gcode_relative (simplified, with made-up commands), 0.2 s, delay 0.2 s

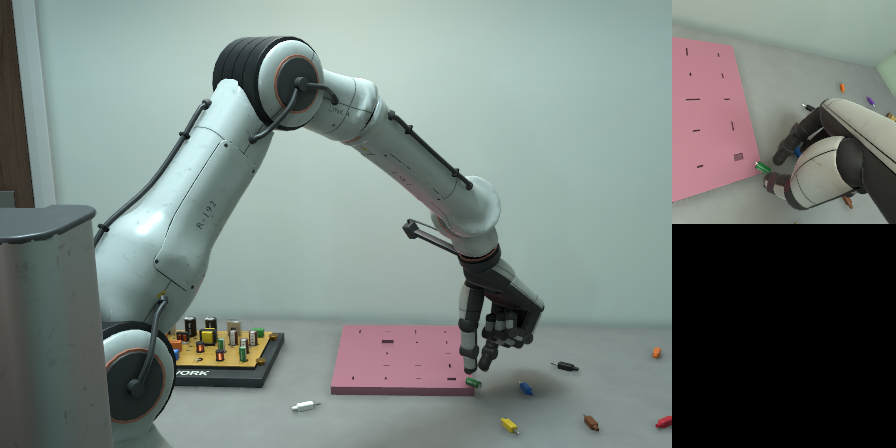R 602 -403 65, -12 15 -98, 74 -65 -19, 0, tips 29 51 177, 30 88 178, 8 57 91, -14 53 83, -30 54 77. Base. Camera -658 -344 593, 96 14 -23, 13 -99 -3

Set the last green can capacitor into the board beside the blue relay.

G91 G1 X-2.0 Y-1.4 Z-2.0 A3.8 B-5.3 C-1.3 S0.4
